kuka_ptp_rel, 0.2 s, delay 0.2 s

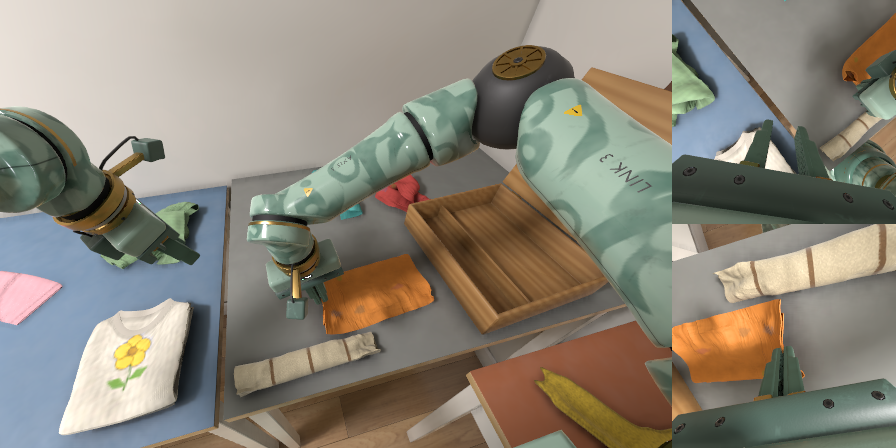R joints 113 8 -120 103 -108 85 -119, 424 -53 56, -1 -21 -98, -6 98 -21, 2. L joints 116 48 -102 120 113 -79 42, 480 146 184, 22 -24 -94, -78 -62 -3, 29. Torso joints 269. Base. Head -14 46. Camera 173 -20 505, 68 -17 -72, -25 -97 0

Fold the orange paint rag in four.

R: PTP_REL {A1 2.05, A2 3.70, A3 0.78, A4 3.06, A5 0.59, A6 -0.34, A7 -0.90}
R: GRIP(0.8)
L: PTP_REL {A1 0.06, A2 -0.12, A3 -0.01, A4 0.04, A5 -0.01, A6 -0.03, A7 0.16}
